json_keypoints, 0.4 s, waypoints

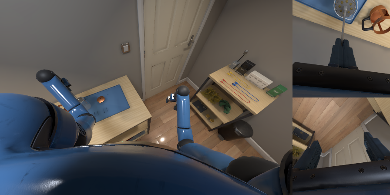R 517 -139 1034, 20 4 -98, -9 100 2, 94. L 412 667 1148, 23 27 -93, -77 64 -1, 4. Base. Camera 97 13 1749, 51 9 -86, 18 -98 0
{"right": {"points": [492.7, -143.1, 1151.8, 521.8, -195.4, 1033.2, 511.8, -81.9, 1035.5]}, "left": {"points": [384.3, 634.4, 1260.3, 402.6, 674.6, 1148.1, 421.1, 659.4, 1148.2]}, "base": [0.0, 0.0, 0.000]}

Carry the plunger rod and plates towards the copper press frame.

{"right": {"points": [492.5, -143.2, 1151.9, 521.6, -195.4, 1033.3, 511.7, -81.9, 1035.6]}, "left": {"points": [377.0, 625.0, 1254.1, 399.7, 668.3, 1144.1, 415.3, 655.4, 1144.1]}, "base": [-0.1, 0.1, 0.000]}
